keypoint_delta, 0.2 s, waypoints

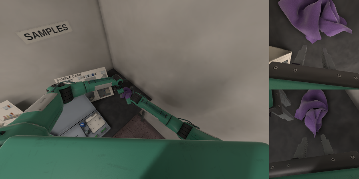R -36 742 439, -23 85 47, 90 1 44, 36. L -142 756 506, 0 100 -1, 50 0 -87, 39. Base. Camera 819, 0 80 60, 100 0 0

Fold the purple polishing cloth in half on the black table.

R500500500 L500500499499500501500499501 B500500500
